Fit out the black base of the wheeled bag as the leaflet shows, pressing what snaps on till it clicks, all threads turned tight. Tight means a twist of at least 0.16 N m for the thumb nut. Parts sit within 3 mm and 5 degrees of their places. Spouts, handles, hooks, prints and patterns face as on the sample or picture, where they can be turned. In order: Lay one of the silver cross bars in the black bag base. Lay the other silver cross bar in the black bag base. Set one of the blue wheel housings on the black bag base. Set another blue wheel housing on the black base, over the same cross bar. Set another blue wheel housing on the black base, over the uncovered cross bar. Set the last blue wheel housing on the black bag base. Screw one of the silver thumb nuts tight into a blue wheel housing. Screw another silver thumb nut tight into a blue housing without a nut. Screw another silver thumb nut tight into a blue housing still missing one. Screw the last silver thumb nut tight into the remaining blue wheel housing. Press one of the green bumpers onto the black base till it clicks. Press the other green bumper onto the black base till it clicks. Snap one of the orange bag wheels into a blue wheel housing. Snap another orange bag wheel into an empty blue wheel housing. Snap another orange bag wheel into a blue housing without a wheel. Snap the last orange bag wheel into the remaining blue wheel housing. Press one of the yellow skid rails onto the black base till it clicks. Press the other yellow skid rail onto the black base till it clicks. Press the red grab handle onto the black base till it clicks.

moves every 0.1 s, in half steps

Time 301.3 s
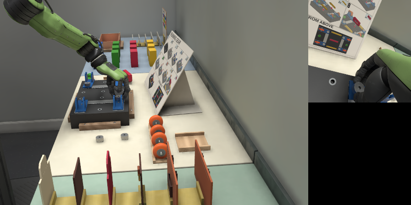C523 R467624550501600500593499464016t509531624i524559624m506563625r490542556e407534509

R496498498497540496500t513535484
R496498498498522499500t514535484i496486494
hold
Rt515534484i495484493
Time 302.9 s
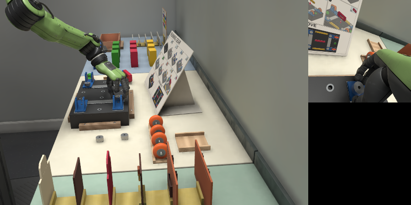C523 R467624549503600499585497447030t511524624i524569625m504569625r489542558e405538512

Rm502501500r501499506
Rt502500501m501500500
Rr500499503
hold
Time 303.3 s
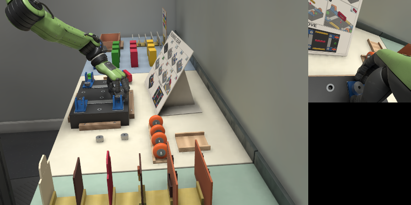C523 R467624549503600499585497447032t515523625i524570625m506570625r490540565e405538512

Rr500500501
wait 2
R500500500500498500500
R500500500500486500500
R501498498501470503500
R499500497500452504500
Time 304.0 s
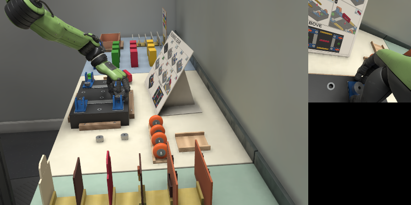C523 R467624550502600499588498453032t515523625i524570625m506570625r490540566e406536510

R498500499502438505500
R499500502502432505500
R499500502500430504500
R500500500501430503500
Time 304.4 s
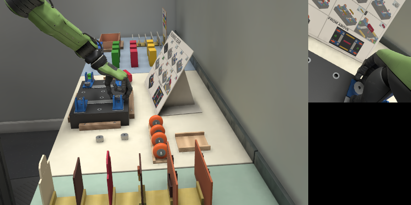C523 R467624549498600499600502503032t515523625i524570625m506570625r490540566e410526504

R500498500502430501500
R499500502501430498500
R499500502503434495500
R499500502504446493500
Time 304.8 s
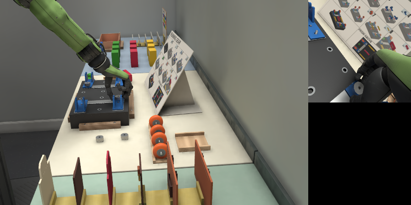C523 R467624549499600499588501547032t515523625i524570625m506570625r490540566e413520503

R498498499504462493500
R498498499502480496500
hold
R499500502
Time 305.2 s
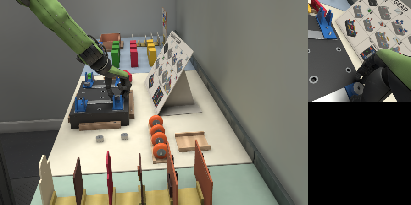C523 R467624549503600501574497567032t515523625i524570625m506570625r490540566e414519503

R499500502500500500500
hold
Rt500505500i500497500m500496500
R500500500t500506500i500496500m500495500
Ri500496500m500495500
Rt500501500i500496500m500495500
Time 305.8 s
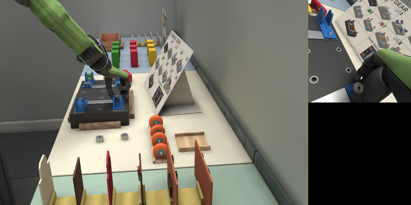C523 R466624549503600501574497567024t515527625i524566625m506566625r490540566e413519503

Ri500496500m500495500
Ri500496500m500495500
Ri500496500m500501500
Ri500495500
Rt500501499i500495500
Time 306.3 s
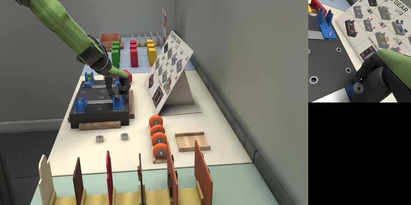C523 R467624550503600501574497567021t515526625i524561626m506564626r490540566e413519503

Rt501515496i499495498m500492497r500500499
R500500500500502500500t502526492i498490496m500487495r500500497
R501500498501514503500t502524493
R502500501499528506500t503526491i498488495m499488495r500500497
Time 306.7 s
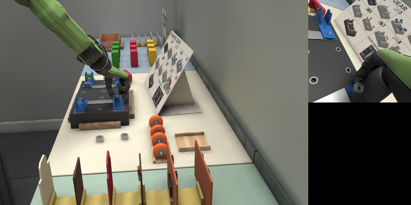C523 R466624549502600501577498564017t515529624i524560625m506562625r490540563e413520503

R504500502496548507500t503527490r500500497
R503500499496562507500t504529489i497488495m499486494
R504500497498568504500t504531487i497488495m500484493r500500497
R502500496497572501500t506534485i497487494m499481491
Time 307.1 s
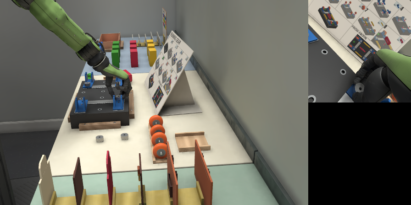C523 R467624550498600500594502534016t513530624i524558624m506563625r490541560e412522503

R501500494499572497500t509535485i498488495m499480491r500501497
R499500493499572497500t512534485m499479490
R499500493498572495500t514534485r500501498
R497500494498570495500t516534485m496478489r500501499
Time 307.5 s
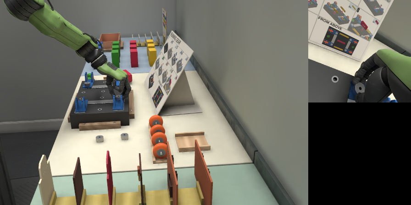C523 R467624550500600500597500477015t507530623i525556624m510564626r490542557e408531507

R497500494498558495500
R496500491497542496500
R498500492498524499500
Rt508533485i496488495m503476488r500501499
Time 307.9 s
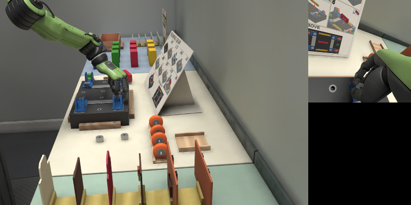C523 R468624551503600500586497448002t524541621i524553623m502563625r490542556e406538512

Rt496525488m503479491
Rt494516492i497488495
Rt496515493
Rt495507497i499492497m502487494r500499502
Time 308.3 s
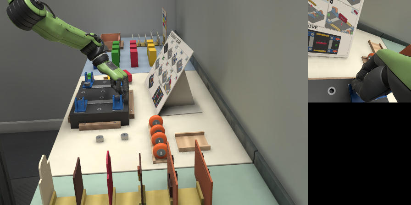C523 R468624550503600499585497448000t526549618i522555624m503560625r490543555e406538512

Rt491490503i501504500m502498498r500499505
Rt489477506i502513501m502508500r500498509
R488500496t488473506i502515501m501511500r500499507
Rt486469506i501511501m501511500r500499505
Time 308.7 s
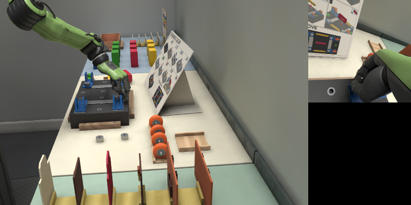C523 R468624550503600499585497447002t526547618i523564625m505564625r490541563e406538512

R488502493499500502500t484465506i500504500m501504500
Rt486477501
Rt499500500
Rt504509500
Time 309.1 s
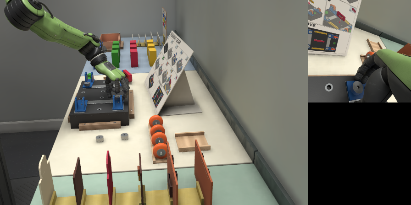C523 R466624549503600499585497447044t510512624i524571625m506571625r490541566e405538512

R501500503t505510500
Rt503506500
hold
hold
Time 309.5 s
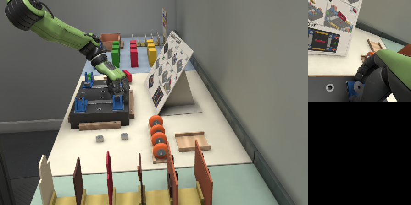C523 R467624549503600499585497447033t515523625i524571625m506571625r490541566e406538512

R500500500500498500500
R500500500502488501500
R500498500501472503500
R498498499500454504500
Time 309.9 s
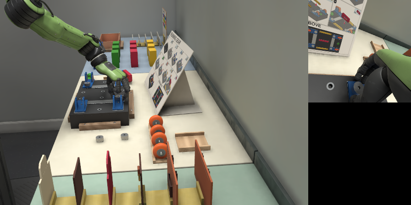C523 R467624549502600499588498453032t515523625i524571625m506571625r490541566e406536510

R498498499502438505500
R498498499502432505500
R497500501500430504500
R499500502500430504500
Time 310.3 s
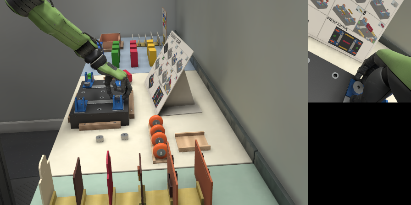C523 R466624549498600499600502503032t515523625i524571625m506571625r490541566e410525504

R499500502501430503500
R499500502501432498500
R499500502503432495500
R497498501504444493500
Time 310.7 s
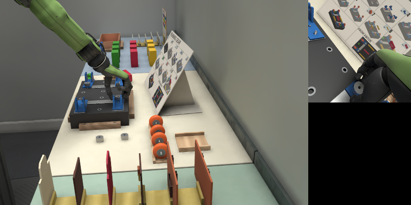C523 R466624549498600499589502546032t515523625i524571625m506571625r490541566e413519503

R498498499504460493500
R497498501502478496500
R499500502
hold
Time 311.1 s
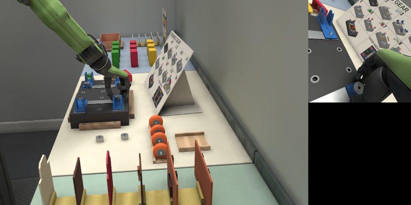C523 R466624549502600500574498567032t515523625i524571625m506571625r490541566e414519502

R500500500
Rt500504500i500498500m500497500
R502500501502500501500t500505500i500496500m500496500
R504502502503500499500t500505500i500496500m500495500
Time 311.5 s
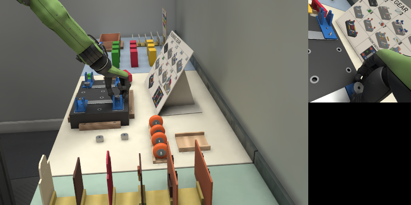C523 R466624549502600501574497567026t515527625i524568625m506568625r490541566e414519502

Rt500505500i500496500m500495500
Rt500500499i500496500m500495500
Rt500500499i500496500m500495500
Ri500496500m500501500
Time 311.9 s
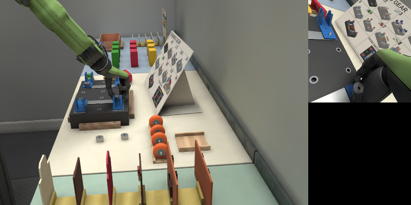C523 R467624549503600502574497567021t515527624i524563625m506563626r490541566e413519503

R500500500i500496500m500501500
Rt500500501i500496500
Rt500505499i500498499m500497499
R500500500500502500500t501517495i499493497m500491496r500500498
R500502500498514504500t502520494i498491497m500490496r500500497
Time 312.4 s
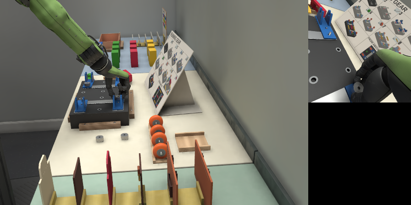C523 R467624549502600501575497566018t515529624i524561625m506562625r490541564e413519503

R502500501497528505500t502522492i498489496m500489495r500500497
R502500501498546508500t503526490i498487495m499488495r500500497
R502500501496560507500t504528489m499487494r500500497
R502500501498568504500t507531487i497485494m499484493r500500497
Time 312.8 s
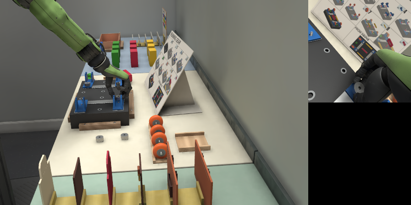C523 R467624550498600500594502535016t510530623i525559624m506563625r490541560e413521503

R500498500499570502500t510535484i496485493m499482491r500501497
R500498500499570497500t513539481i496484493m498479490r500501497
R502500496497572496500t512538481i497486494m498478489
R501500494498572495500r500501498
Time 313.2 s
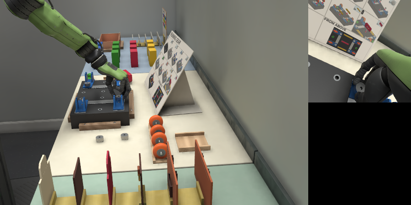C523 R467624551499600501599501484013t509532623i524556624m501564625r490542557e409529506

R501500494498570495500
R499500493497558496500
R496500491496544498500t507536482i497488495m503473487r500501499
R492502489496526498500t498527486i497488495m503477490
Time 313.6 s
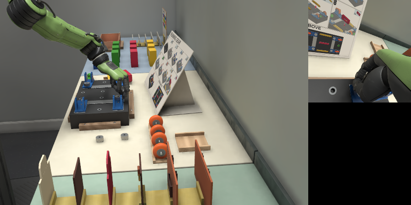C523 R468624550503600500586497448000t524550617i523555624m506560625r490543556e406537512

Rt497519490i497483493m501478490
Rt496519489i497481492
Rt496521488i495480491m495477488
R488502496t498521488i491481492
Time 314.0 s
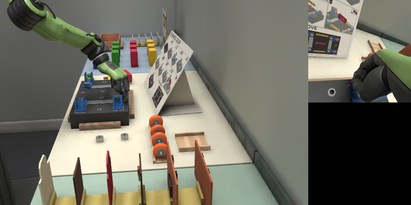C523 R469624550503600499585497447000t525550618i526556625m507559626r490543555e406538513

Rt496512494i494486494m498483492r500499502
Rt492492503i500500498m500498497r500499505
Rt491475506i502512500m500509499r500497507
Rt491473507i501512501m500511500r500499506
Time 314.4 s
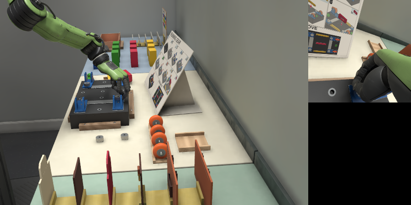C523 R468624550503600499584497447000t524549617i523564625m506565624r490541561e406538513

Rt489470507i500509500m500510500r500499505
Rt487466507i500504500m500504500r500500504
Rt488474502
Rt498495500
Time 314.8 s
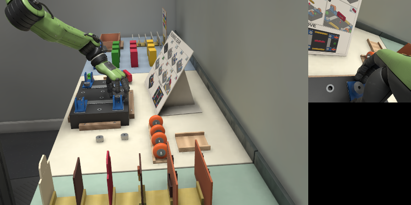C523 R467624549503600499584497447042t511514624i524570625m506571625r490541566e405538512

Rt502506500
Rt503509500
Rt502506500
hold
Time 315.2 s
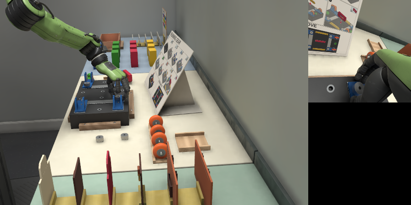C523 R467624550503600499585497447033t514522624i524570625m506571625r490541566e406538512

hold
R500500500502486501500
R501500498501468503500
R500498496500450504500
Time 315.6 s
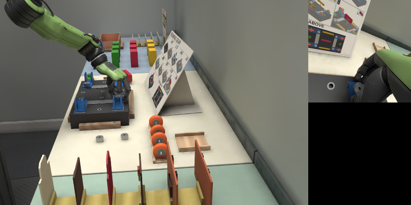C523 R467624549501600500592498461033t515523624i524570625m506571625r490541566e406536510

R500498496502438505500
R499500497502432505500
R500500500500432504500
R500498500501430503500
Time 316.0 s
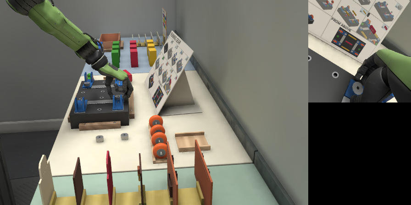C523 R467624549498600500600502503033t515523624i523570625m506571625r490541566e410525504

R499498502502430501500
R499500502503430499500
R499500502503434495500
R497500501504446493500
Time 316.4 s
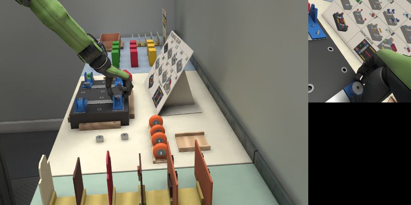C523 R467624549500600500583500556033t515523624i523570625m506571625r490541566e414519503

R497500501504462493500
R498500499502480496500
R500500500501494498500
hold
R499498502500500500500
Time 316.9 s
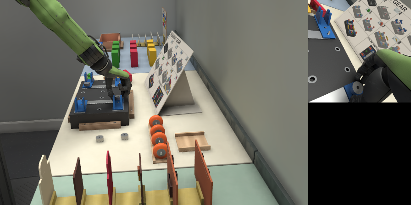C523 R467624549503600502574497567033t515523624i523570625m506571625r490541566e414519503

hold
Rt500504500i500496500m500497501
R497500501t500505500i500495500m500496501
R496500503t500505500i500495500m500495500
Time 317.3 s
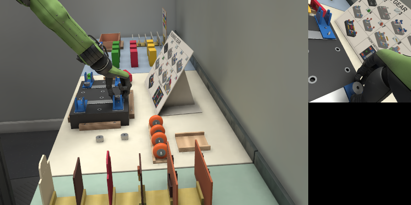C523 R467624549503600501574497567027t515526624i524567625m506569626r490541566e414519503

Rt500505500i500495500m500494500
Rt501500500i500495500m500494500
Ri500495500m500495500
Rt501509498i500497499m500497498r500500499
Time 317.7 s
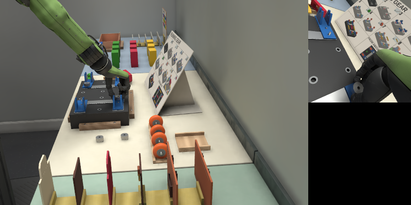C523 R467624549502600501574497567021t515526625i524562626m506563626r490541566e414519503

Rt502524493i499492497m500492496r500500497
Rt504535486i498486494m499486493
Rt504536483i497484493m499484492r500500497
R501498503500502500500t504535484i496482493m499483492r500500497
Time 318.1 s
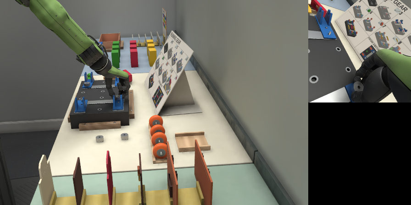C523 R466624549502600501574497567016t515531624i524562625m506563625r490541563e413519503

R501498503498514504500r500500497
R502498501497528505500t503534485r500500497
R502500501496546507500r500501497
R502498501497562505500
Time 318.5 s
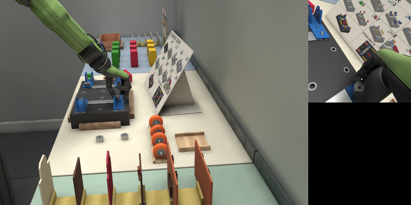C523 R467624549499600500586501551016t511531624i523561625m505563625r490541559e413520503

R500498500498570504500t508535484r500501498
R501498498500570500500
R500498496499570497500t514535485i498486494m500481491r500501498
R498498495497572496500t518535485m500480491
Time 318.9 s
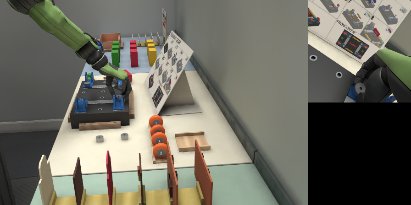C523 R467624550498600501600502502014t503532623i523557624m506564625r490542557e410526505

R497498494498572495500
R497498494498570495500t523535485m498479490
R496498498498556495500
R496498503497540496500t523534484i496483493m500485492
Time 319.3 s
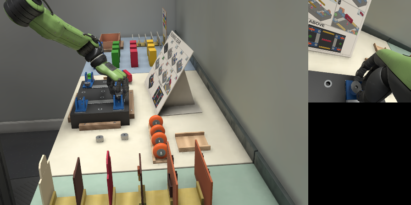C523 R467624548502600500589498455006t507536622i524563625m504551620r490543556e406535510

R500498509499522497500t519530485i496477491m502499500
Rt510530485i497478492m501496499
R505498516
R505498516t510529486m499493497
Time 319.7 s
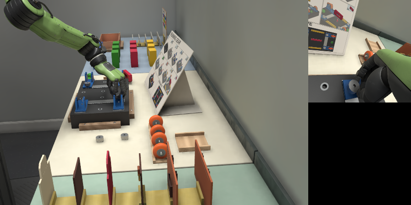C523 R466624547503600498584497446001t508540621i523562626m506550620r490543556e405537511

Rt511528487i497478492m499493497
Rt510518493i499485495m500499500r500499502
R504500514t509499500i501498498m501511503r500498506
Rt508485502i501507499m501519504r500497507
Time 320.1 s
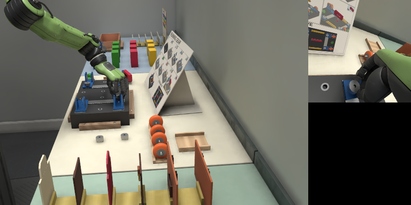C523 R466624548503600498584497446007t507537622i524563625m506556622r490541560e406537512

Rt509483502i500508499m500518504r500498507
Rt510484502i500508500m500510502r500500505
Rt505492501i500503500
R498500499t500499500
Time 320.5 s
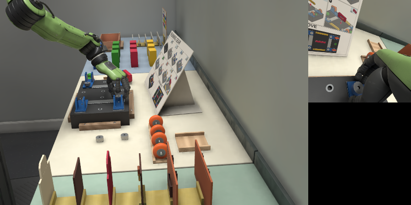C523 R467624550503600499585497447036t517520624i524571625m506570625r490540566e406538512

R497500496t498503500
hold
hold
R501500503
